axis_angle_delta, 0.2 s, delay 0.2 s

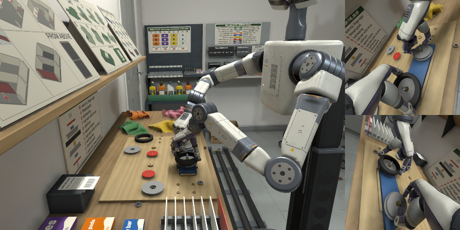R 474 -85 62, 4 3 -100, 66 75 5, 18, tips 17 23 107, 17 67 107, 7 44 69, -10 41 61, -22 40 54. L 475 64 70, -6 4 -100, -77 64 7, 96, tips 15 9 124, 23 -103 125, 7 -101 125, -10 -43 56, -22 -42 51. Base. Camera 550 966 522, -2 -96 -29, -100 3 -2

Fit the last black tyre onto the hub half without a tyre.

right position: 3.7 -3.1 4.1; rotation: -0.10 0.17 -0.98 3.3; gripper: 1.3; thumb: 0.0 0.4 -0.1; index: 0.0 -0.1 0.0; middle: 0.0 0.0 0.4; ring: 0.0 0.0 0.4; little: 0.0 0.0 0.4
left position: -0.2 0.2 0.0; rotation: -0.56 -0.83 0.00 2.7; gripper: 8.1; thumb: 0.0 -1.2 0.3; index: -0.2 0.6 0.1; middle: 0.0 0.6 0.0; ring: 0.0 0.0 0.0; little: 0.1 0.0 0.0
base: 0.0 0.0 0.0
